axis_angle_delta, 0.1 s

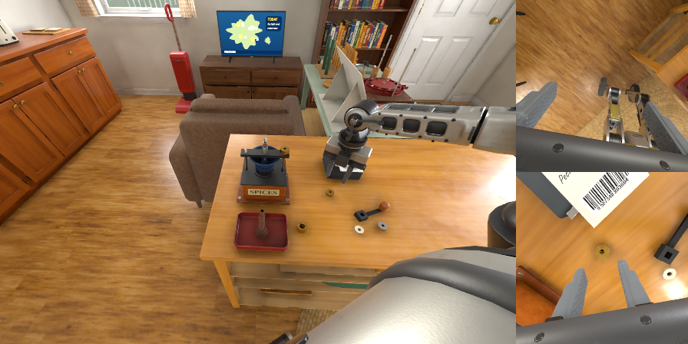R 381 -447 97, 0 0 -100, -87 -50 0, 40. L 417 288 426, 0 0 -100, 0 -100 0, 110. Base. Head -27 46. Camera 112 -36 548, 62 -31 -72, -45 -89 0

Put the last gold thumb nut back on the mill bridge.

right position: 0.0 0.0 -3.4; rotation: -0.03 -0.05 1.00 5.4
left position: 0.0 0.0 0.0
base: 0.0 0.0 0.0
